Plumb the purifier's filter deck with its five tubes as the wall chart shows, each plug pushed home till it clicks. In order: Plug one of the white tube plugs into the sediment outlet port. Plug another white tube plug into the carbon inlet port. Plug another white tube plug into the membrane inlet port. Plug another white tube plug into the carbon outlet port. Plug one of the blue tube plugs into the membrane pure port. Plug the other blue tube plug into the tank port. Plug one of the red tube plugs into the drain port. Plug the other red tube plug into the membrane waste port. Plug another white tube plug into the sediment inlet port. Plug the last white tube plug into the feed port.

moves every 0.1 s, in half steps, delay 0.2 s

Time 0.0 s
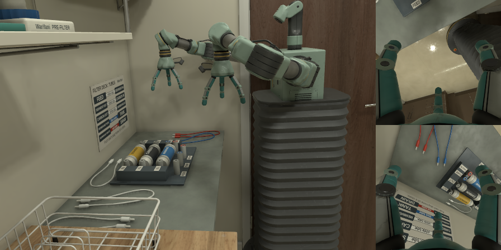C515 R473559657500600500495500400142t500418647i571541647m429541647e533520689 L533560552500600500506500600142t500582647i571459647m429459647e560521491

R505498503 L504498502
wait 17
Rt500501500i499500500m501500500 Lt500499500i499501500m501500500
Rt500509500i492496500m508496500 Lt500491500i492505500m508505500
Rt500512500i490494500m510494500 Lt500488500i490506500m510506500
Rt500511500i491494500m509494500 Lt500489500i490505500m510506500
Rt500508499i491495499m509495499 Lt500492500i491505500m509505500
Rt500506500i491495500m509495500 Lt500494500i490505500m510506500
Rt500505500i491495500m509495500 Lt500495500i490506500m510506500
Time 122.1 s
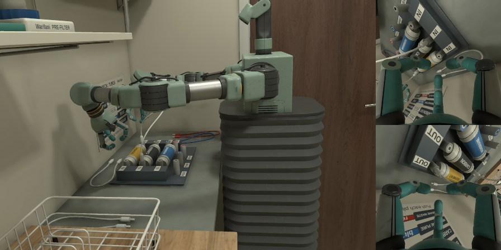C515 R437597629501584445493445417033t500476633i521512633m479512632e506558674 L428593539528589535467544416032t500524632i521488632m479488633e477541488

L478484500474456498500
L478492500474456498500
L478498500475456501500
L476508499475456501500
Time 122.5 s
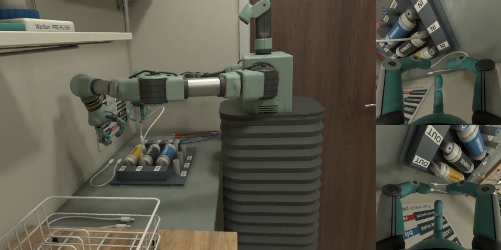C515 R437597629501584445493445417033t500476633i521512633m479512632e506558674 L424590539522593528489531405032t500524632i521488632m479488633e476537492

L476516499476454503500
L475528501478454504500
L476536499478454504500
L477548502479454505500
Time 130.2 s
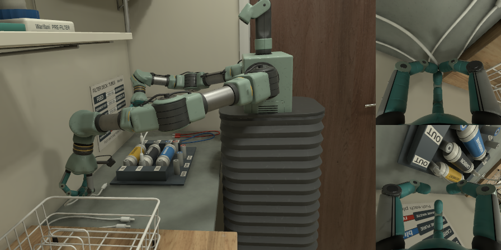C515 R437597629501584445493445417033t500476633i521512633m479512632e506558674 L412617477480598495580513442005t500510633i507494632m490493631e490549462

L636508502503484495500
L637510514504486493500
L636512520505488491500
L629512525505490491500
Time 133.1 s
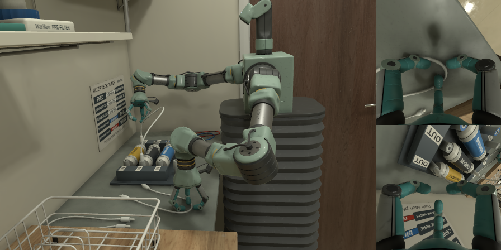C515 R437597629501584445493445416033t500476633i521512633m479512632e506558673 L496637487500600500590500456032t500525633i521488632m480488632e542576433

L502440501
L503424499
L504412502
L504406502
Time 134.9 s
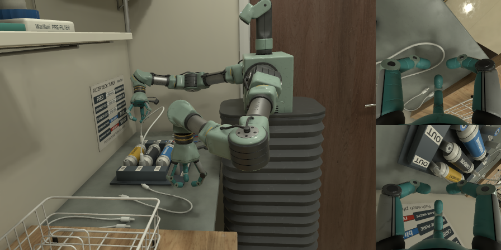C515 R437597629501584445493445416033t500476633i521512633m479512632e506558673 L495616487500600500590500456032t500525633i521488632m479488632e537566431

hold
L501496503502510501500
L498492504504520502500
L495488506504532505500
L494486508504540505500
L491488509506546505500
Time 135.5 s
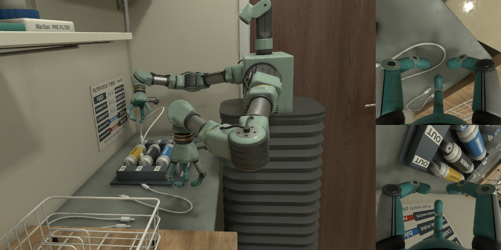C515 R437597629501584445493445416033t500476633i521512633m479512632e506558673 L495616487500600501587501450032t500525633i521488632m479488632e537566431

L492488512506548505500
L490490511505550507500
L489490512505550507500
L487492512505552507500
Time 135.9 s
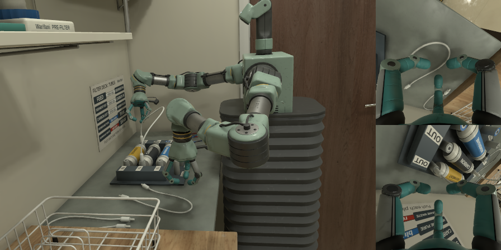C515 R437597629501584445493445416033t500476633i521512633m479512632e506558673 L493614489498600504572505431032t500525633i521488632m479488632e537564431

L487492512504550509500
L487494512504550509500
L486494513504550509500
L486494515504550509500
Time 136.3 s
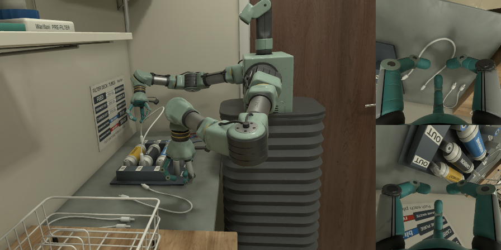C515 R437597629501584445493445416033t500476633i521512633m479512632e506558673 L491613491495600508551509414032t500525633i521488632m479488632e536563431

L486494515503552511500
L486494515503550511500
L486494515503550511500
L485494517503550511500
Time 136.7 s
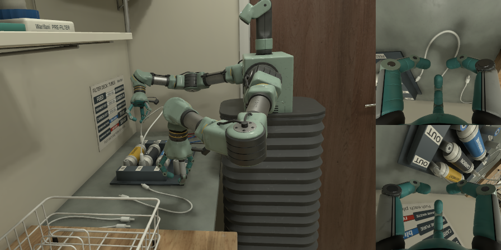C515 R437597629501584445493445416033t500476633i521512633m479512632e506558673 L488613493493599512525513404032t500525633i521488632m479488632e536563431

L485496517503550513500
L482496518502550514500
L482496518502550514500
L482496518502550514500
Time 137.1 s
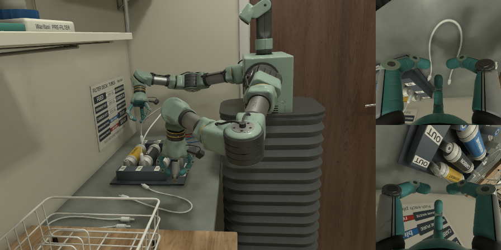C515 R437597629501584445493445416033t500476633i521512633m479512632e506558673 L485613495491598516497516401032t500525633i521488632m479488632e534563431

L482496518502550514500
L482498518502550514500
L482498518502548514500
L481498520501548516500
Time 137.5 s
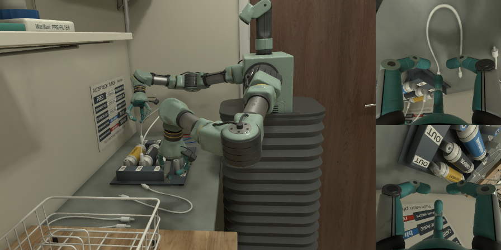C515 R437597629501584445493445416033t500476633i521512633m479512632e506558673 L482612498488597520470515406032t500525633i521488632m479488632e533563432

L481496520501548516500
L481498520500550518500
L479498519500548518500
L479498519500548518500
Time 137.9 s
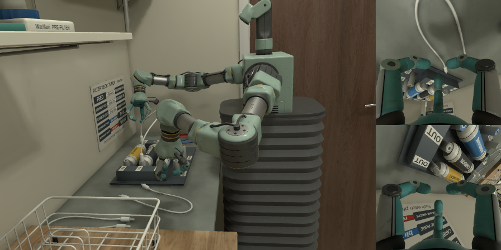C515 R437597629501584445493445416033t500476633i521512633m479512632e506558673 L479612501486596524445512417032t500525633i521488632m479488632e531564433

L479498519498548517500
L479498519497548519500
L479498519497548519500
L481500520499548520500
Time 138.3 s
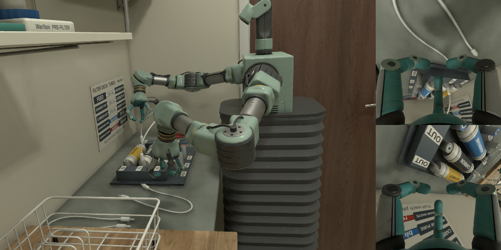C515 R437597629501584445493445416033t500476633i521512633m479512632e506558673 L475612504484595527425506435032t500525633i521488632m479488632e529565434

L480500521499548520500
L480500521498548521500
L478500520498546521500
L479500519498546521500
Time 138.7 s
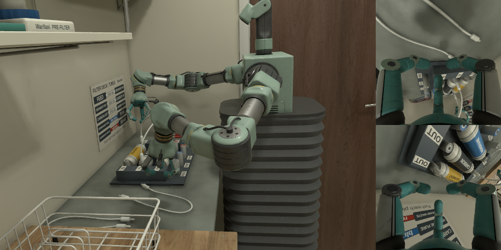C515 R437597629501584445493445416033t500476633i521512633m479512632e506558673 L471613507482593531410497456032t500525633i521488632m479488632e528567435

L479500519497546523500
L481502520495546522500
L480502521495546522500
L480502521495546522500
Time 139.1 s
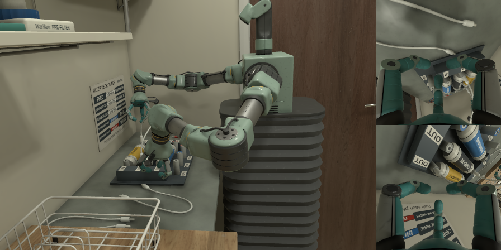C515 R437597629501584445493445416033t500476633i521512633m479512632e506558673 L468613510479591535403486480032t500525633i521488632m479488632e526568436

L481502520495546522500
L479502519496546525500
L479504519496544525500
L481506520495544527500
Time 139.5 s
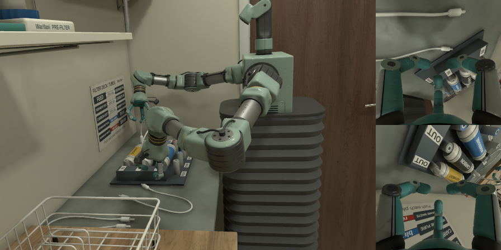C515 R437597629501584445493445416033t500476633i521512633m479512632e506558673 L464614514477589539404472508032t500525633i521488632m479488632e523569438

L482506518494544526500
L482506518494544526500
L482508518494544526500
L482510518494544526500
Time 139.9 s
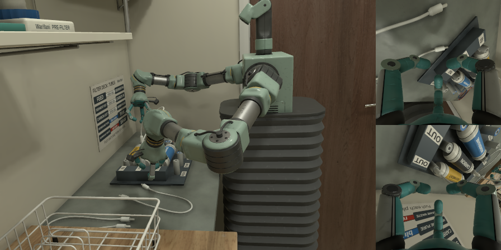C515 R437597629501584445493445416033t500476633i521512633m479512632e506558673 L461615516475587542412461529032t500525633i521488632m479488632e522570439

L482510518494544529500
L484512519494542529500
L485514517494542529500
L486518515493542528500
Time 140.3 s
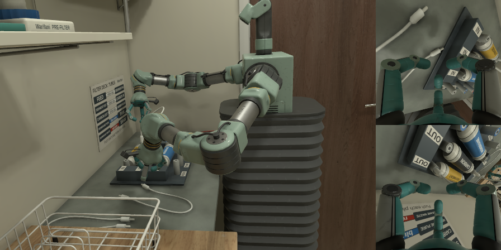C515 R437597629501584445493445416033t500476633i521512633m479512632e506558673 L457617519473585545428451549032t500525633i521488632m479488632e521571440

L486522515494540526500
L487528516493534523500
L489536517495526518500
L489542517
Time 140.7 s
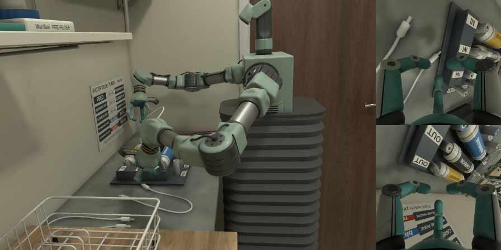C515 R437597629501584445493445416033t500476633i521512633m479512632e506558673 L455620522471583548449444565032t500525633i521488632m479488632e520573441

L493546514499508506500
L495534511
hold
hold
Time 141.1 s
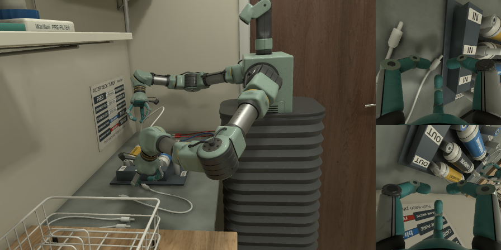C515 R437597629501584445493445417033t500476633i521512633m479512632e506558673 L453628524471582550458442570032t500525633i521488632m479488632e519577444

L502500501
hold
hold
L508508511t500498499i499501499m501501499
L511518519t500494498i494504497m506504497
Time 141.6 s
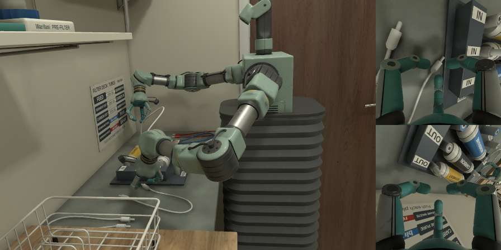C515 R437597629501584445493445417033t500476633i521512633m479512632e506558673 L452629524471581550459442570032t500525633i521488632m479488632e519578444

L512528524500502500500t500498499i499501499m502501499
L511532522t500495498i494503497m506503497
L509532513t500500501i500500502m499499502
L507528508t500498499i496502499m504502499
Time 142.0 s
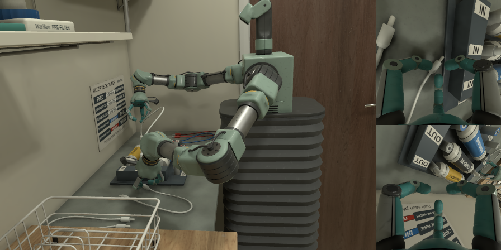C515 R437597629501584445493445417033t500476633i521512633m479512632e506558673 L454633527471581550459442570024t500521631i518490630m483491631e519580446

L504520505t500502501i502499502m498499502
L504512502t500501501i501499501
L502506501i502499502
L502504501m498498502
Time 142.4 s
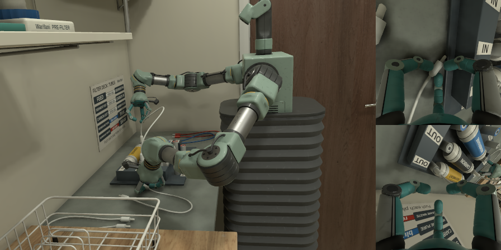C515 R437597629501584445493445417033t500476633i521512633m479512632e506558673 L454636528471581550459442571022t500520632i516491631m484491631e519582447

Lm499499502
Lt500497499i497501499m503501499
L502506501t500492496i492504495m508504495
Lt500491496i490505494m510505494
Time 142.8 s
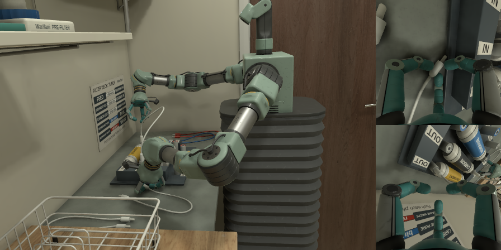C515 R437597629501584445493445417033t500476633i521512633m479512632e506558673 L454636528471582550459442571022t500521632i516491631m484492632e519583447

Lt500490495i488506492m512506492
Lt500493497i488506492
Lt500495498m512504492
Lt500497500i487506491m513503492
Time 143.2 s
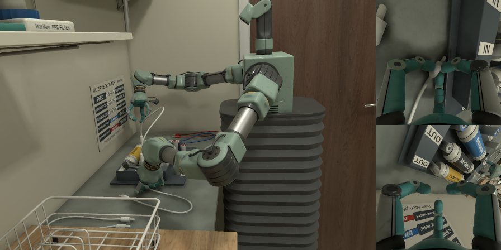C515 R437597629501584445493445417033t500476633i521512633m479512632e506558673 L454636528470581550459442571013t500513628i514493630m487495630e519583447

Lt500498501
L504502502t500499502i487505491
hold
L504500502i486506490m513502491
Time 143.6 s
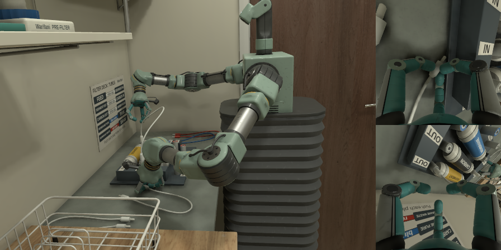C515 R437597629501584445493445417033t500476633i521512633m479512632e506558673 L454636528470581550459442571011t500511627i514493631m487495630e519583447

L504494502
L504488502
L502480501
L502472501t500500502i485505489m514501491
L502466501
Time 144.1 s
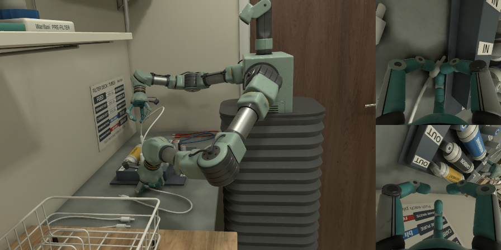C515 R437597629501584445493445417033t500476633i521512633m479512632e506558673 L454636528471581550459442571011t500512628i514493631m487495630e519582447

L504470502i485505488
Lm515500490
L502488501
hold
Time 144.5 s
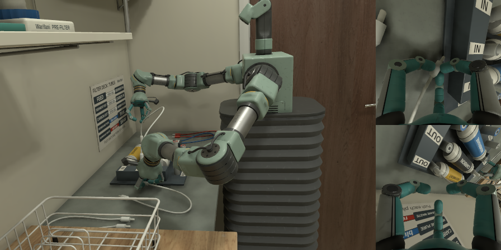C515 R437597629501584445493445417033t500476633i521512633m479512632e506558673 L454632528471581550459442570011t500512629i514493631m487495630e519581446

hold
Li484505487
hold
hold
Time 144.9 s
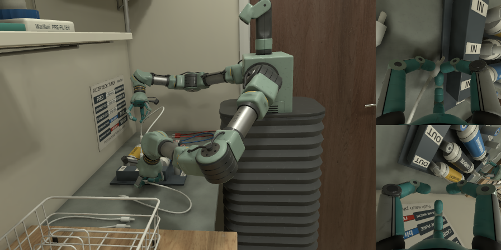C515 R437597629501584445493445417033t500476633i521512633m479512632e506558673 L454631528471581550459442570012t500512630i514493631m488494630e519580446

Lt500500501i484505488
hold
Li484505487
hold
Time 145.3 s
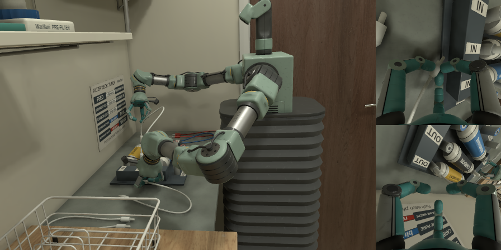C515 R437597629501584445493445417033t500476633i521512633m479512632e506558673 L454631528471581550459442570012t500512630i514493631m488494630e519580446

L506496501
L524484497
L548468493m515501490
L569448488501496494500i484504488
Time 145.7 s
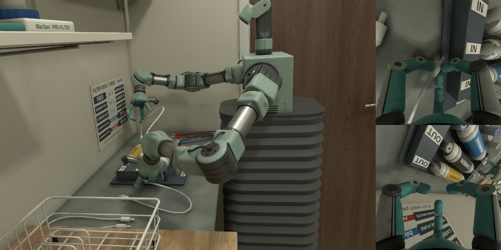C515 R437597629501584445493445417033t500476633i521512633m479512632e506558673 L454631528471581550459442570012t500513630i514494630m487494630e519580446

L582434485502492487500
L581428483505486478500
L573426484505482469500
L559430485506478462500
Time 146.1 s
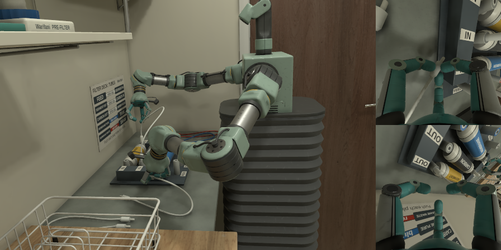C515 R437597629501584445493445417033t500476633i521512633m479512632e506558673 L462625527472582550457443570012t500513630i514494630m488494630e523576441

L545434487506476458500i484503488
L532442490504474457500
L523448489502474456500t500500501
L515454492502472456500m515502489
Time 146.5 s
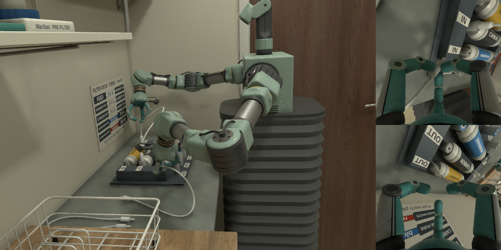C515 R437597629501584445493445417033t500476633i521512633m479512632e506558673 L473614524481585550440450562012t500513630i514494630m488493630e525569437

L509458496499472457500
L504464497499472459500
L500468500497472458500t500499500m514503490
L496472503497472458500i484502489m514504490
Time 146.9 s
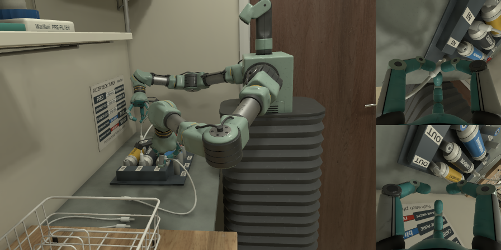C515 R437597629501584445493445416033t500476633i521512633m479512632e506558673 L476607522496587549419468550013t500514631i514494630m488492630e520566439

L493474505494472459500i483502488
L489478508492472458500i483501488
L488480510490472459500i483501489
L487484512490472459500
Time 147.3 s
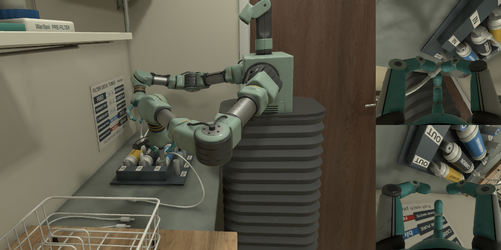C515 R437597629501584445493445416033t500476633i521512633m479512632e506558673 L475603522506588547409486539013t500514631i514494630m488491630e516566441

L486486515489472461500
L482490518486472461500i483501488m513505490
L480494521486472461500i483500488
L480496526483472462500t500499499
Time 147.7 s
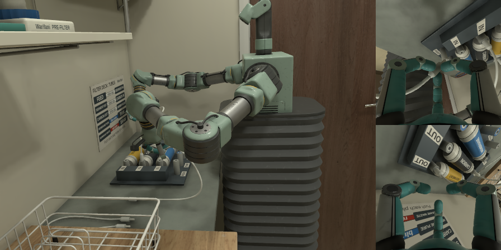C515 R437597629501584445493445416033t500476633i521512633m479512632e506558673 L473601524519587545403509524013t500514631i514494630m488491630e508565447

L481498528483474462500i482500488m514506490
L481502533482474461500
L482506540481474463500
L481510546479474462500m513505490
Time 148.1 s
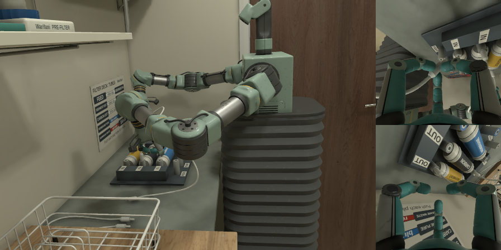C515 R437597629501584445493445416033t500476633i521512633m479512632e506558673 L470600527531586541405530508013t500514631i514494630m488491630e501565454

L483514556478474464500
L484518566476474463500
L490524578477476466500
L495528585480480474500
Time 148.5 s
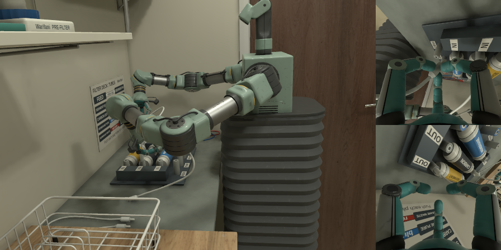C515 R437597629501584445493445416033t500476633i521512633m479512632e506558673 L467602534543582537413549491013t500514631i514494630m488492630e493566464

L501532586485486481500i483500489m514506490
L506530577
L508526563
L507516539498498499500i482500488
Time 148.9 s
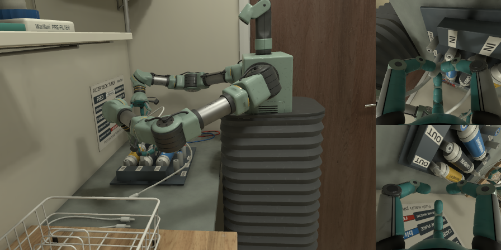C515 R437597629501584445493445417033t500476633i521512633m479512632e506558673 L466606546552579533424560475013t500514631i514494630m488492630e486568477

hold
L504500506m513505491
Li483500489
hold
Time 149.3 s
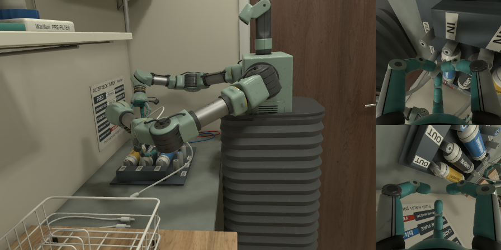C515 R437597629501584445493445417033t500476633i521512633m479512632e506558674 L466610554553578533426561473013t500514631i514494630m487492630e484571484

Lm514506490
Li482500488
hold
L503498499499498497500
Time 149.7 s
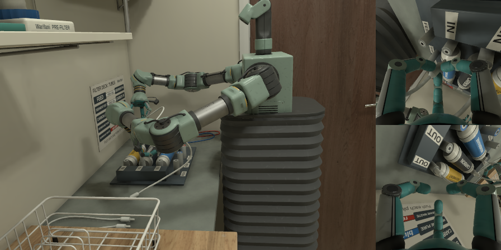C515 R437597629501584445493445417033t500476633i521512633m479512632e506558674 L466610554553578533426561473013t500514631i514494630m487492630e484571484

L503498499495490493500i483499489m513506491
L504500497491482487500
L505504498489478483500
L506508496487476482500i482500488m513506490
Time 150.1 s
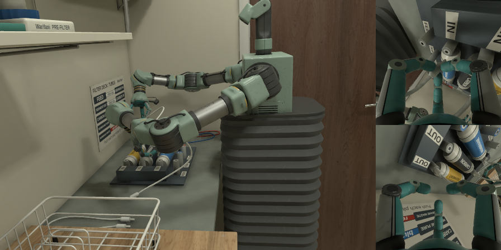C515 R437597629501584445493445417033t500476633i521512633m479512632e506558674 L466610554553578533427562472013t500514631i514494630m487492630e484571484

L505512498487476482500t500492495i486506492m513508492
L504514497489476483500
L504514497t500492495m514508491
L504514497495490493500t500493497i485505490m515508490
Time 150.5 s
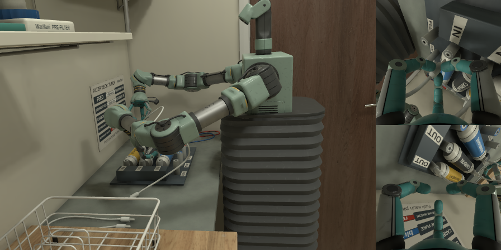C515 R437597629501584445493445417033t500476633i521512633m479512632e506558674 L467611554556575535437566459012t500513630i513494630m487492630e485573484

L503514499
L503514499m515509489
L504514502t500494497i484505489
L504516500m515510489
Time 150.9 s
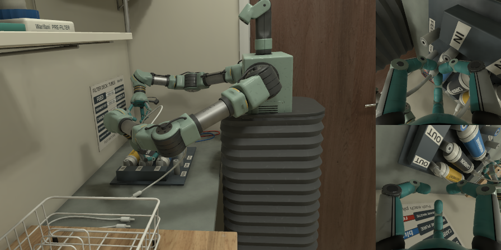C515 R437597629501584445493445417033t500476633i521512633m479512632e506558674 L467614554558573536444568452009t500509629i514496632m488492632e485575485

hold
hold
hold
Lt500498501i483505489m516512488
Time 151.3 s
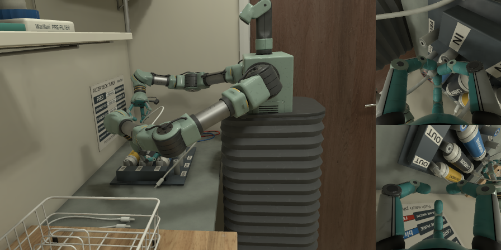C515 R437597629501584445493445417033t500476633i521512633m479512632e506558673 L467615554558573536444568452008t500506626i514496632m488491633e486575485

hold
hold
L502506501t500498501m516512487
Lt500497500i486502491m512509491
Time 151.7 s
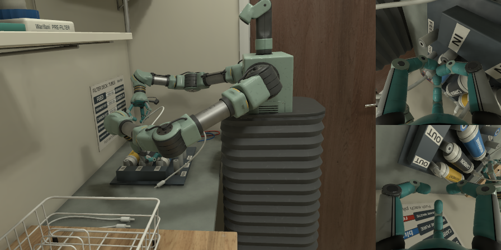C515 R437597629501584445493445417033t500476633i521512633m479512632e506558673 L467615554558573536444568452005t500504626i513500632m488491633e486576485

Lt500497500i487501492m510508492
Lt500505505i499495502m495500504
L504500497
L503502499
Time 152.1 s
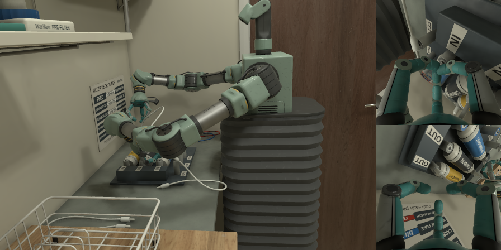C515 R437597629501584445493445417033t500476633i521512633m479512632e506558674 L467616554558573536444567452000t500505627i510501631m496494629e486576485

hold
Lt500501501i499499500
L503500499
hold
